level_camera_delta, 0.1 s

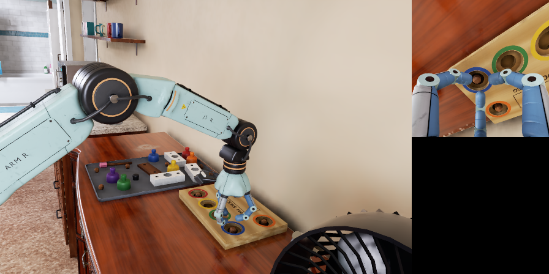R 94 472 754, 0 100 0, 57 0 82, 31, tips 0 -24 133, 20 12 133, -20 12 133. Base. Camera 1480, 2 30 95, 100 -6 0

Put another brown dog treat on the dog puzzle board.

R455490523500494500501t500500500i500500500m500500500 B500500500
